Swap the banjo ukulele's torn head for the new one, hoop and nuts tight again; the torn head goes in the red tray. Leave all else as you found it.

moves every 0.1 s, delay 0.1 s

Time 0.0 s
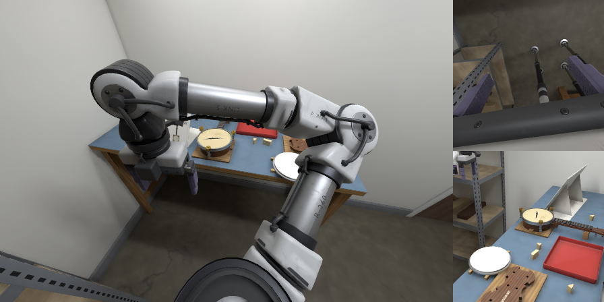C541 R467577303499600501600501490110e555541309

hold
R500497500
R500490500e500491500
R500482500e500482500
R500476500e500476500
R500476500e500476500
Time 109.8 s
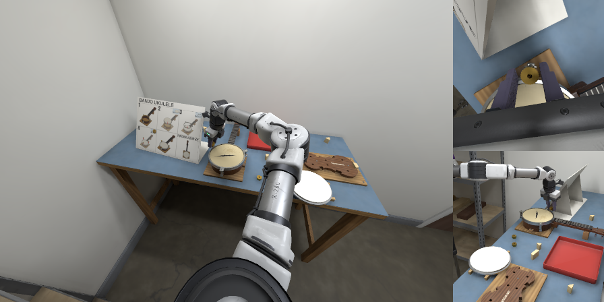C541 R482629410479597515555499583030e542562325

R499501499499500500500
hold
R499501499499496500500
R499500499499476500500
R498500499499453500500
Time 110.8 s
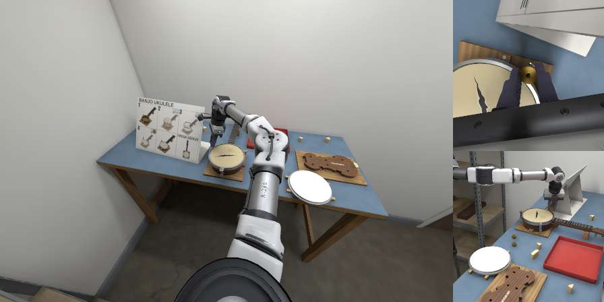C541 R482629409476597491465501594022e531570331

hold
hold
R500500501500504500500
R500500501500524500500
R500500501500546500500
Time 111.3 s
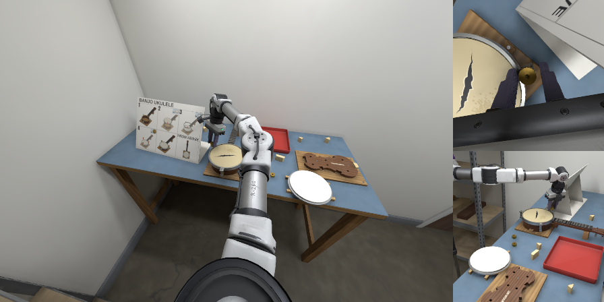C541 R482629409480597484438500578032e524572333

R501499500500559500500
R500499500500561500500
R500500500500561501500
R501501501500557501468
R501500500499537501500
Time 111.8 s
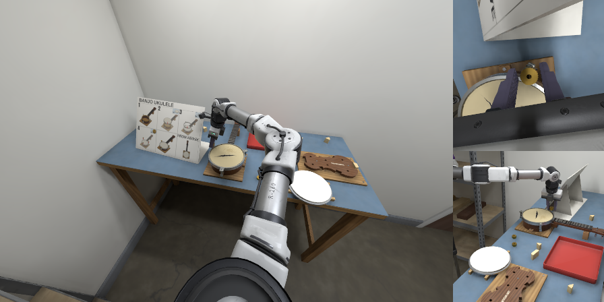C541 R482629410476597508528499596032e540565327

R500500500499515501500
hold
hold
hold
R499500499500496500500
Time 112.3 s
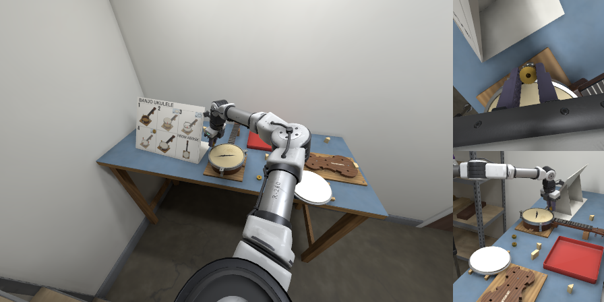C541 R482629410479596515558500582022e542561325

R498500499500476500500
R498500499500453500500
R498499499500441500500
R499499499501439500500
R499499500501438500500
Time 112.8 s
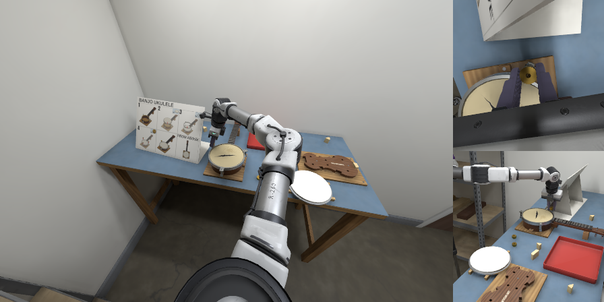C541 R482629410474597502508500600022e538567328

R499499500501442500510
R499499500501462501500
hold
hold
hold
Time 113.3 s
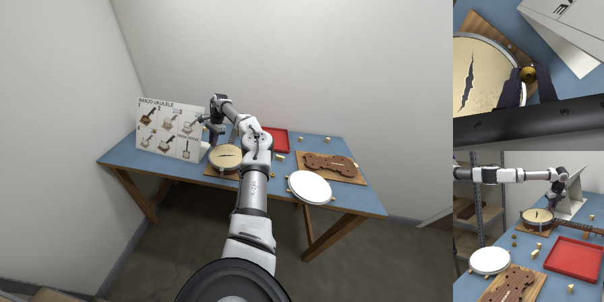C541 R482629409480597483437500577025e524572333

hold
R500500501500504500500
R500500501500524500500
R500500501500546500500
R501500500500558500500
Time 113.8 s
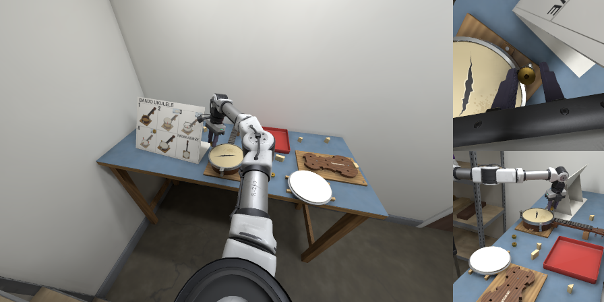C541 R482629410478597487447500585032e526571333

R500500500500561500500
R499501500499561501500
R500500500499557501468
R501500500500537501500
R500500500500515500500
